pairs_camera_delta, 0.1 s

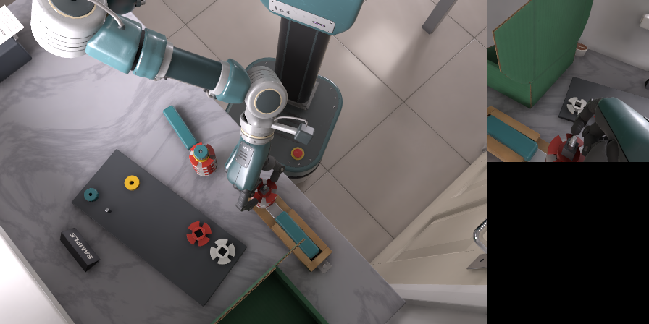R 44 59 908, 35 47 81, -64 75 -16, 30, tips 16 16 108, 16 77 108, 6 45 63, -10 43 56, -22 42 51. Camera 981, -1 -25 -97

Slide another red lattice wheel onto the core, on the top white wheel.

position x=+1 y=+0 z=+4 grip=-15 thumb thumb_x=+0 thumb_y=+6 thumb_z=-1 index index_x=+1 index_y=-7 index_z=-3 middle middle_x=+0 middle_y=+0 middle_z=+0 ring ring_x=+0 ring_y=+0 ring_z=+0 little little_x=+0 little_y=+0 little_z=+0
